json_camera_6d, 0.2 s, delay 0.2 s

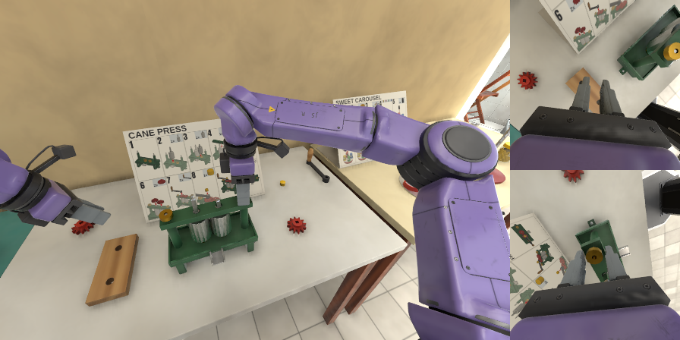R -30 59 496, 0 80 60, 11 60 -79, 38. L -360 103 456, 26 48 84, 83 33 -45, 22. Base. Camera 539, 0 -80 -60
{"right": {"position": [-0.030, 0.059, 0.496], "rotation": [0.993, -0.065, 0.095, 0.115, 0.597, -0.794], "gripper": 0.038}, "left": {"position": [-0.360, 0.103, 0.456], "rotation": [0.497, -0.810, 0.311, 0.827, 0.334, -0.452], "gripper": 0.022}, "base": [0.000, 0.000, 0.000]}

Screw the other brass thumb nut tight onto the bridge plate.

{"right": {"position": [-0.031, 0.059, 0.497], "rotation": [0.342, -0.564, 0.752, 0.940, 0.207, -0.272], "gripper": 0.038}, "left": {"position": [-0.360, 0.103, 0.456], "rotation": [0.498, -0.810, 0.311, 0.827, 0.334, -0.452], "gripper": 0.022}, "base": [0.000, 0.000, 0.000]}
